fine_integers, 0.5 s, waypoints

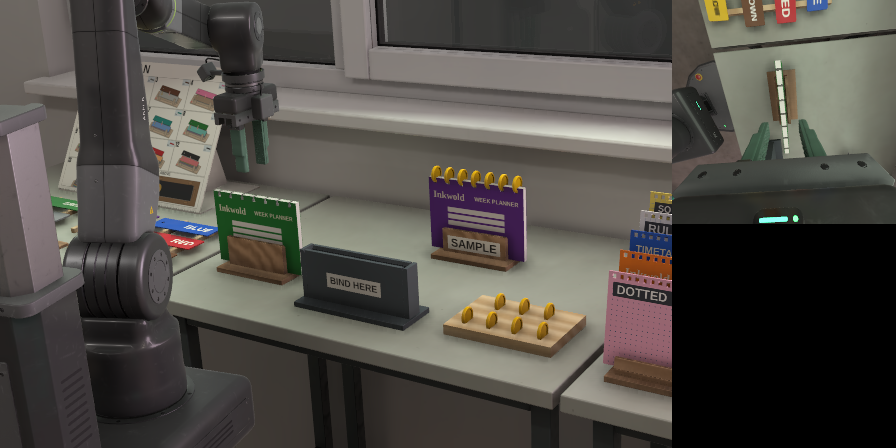R 480 21 197, 0 0 -100, 98 -19 0, 40. Camera -1072 -891 704, 85 42 -33, 42 -91 -7
48023,2141,19744,24164,20001,-31,4037

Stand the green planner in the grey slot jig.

47843,2136,13299,24173,19993,-35,4037
